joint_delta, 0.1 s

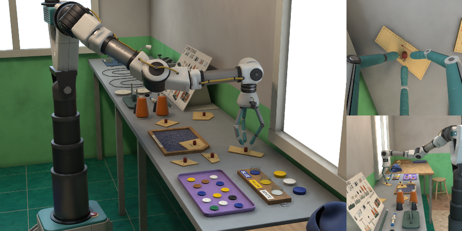R joints 45 45 -17 50 -137 95 30, 595 -540 50, 0 0 -100, -68 73 0, 26, tips 0 -19 199, 17 10 199, -17 10 199. Torso joints 423. Base. Camera -459 -2201 758, 39 87 -30, 91 -41 0

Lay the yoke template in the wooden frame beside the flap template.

R487497501495500480503499i501501500m500500500 B500500500
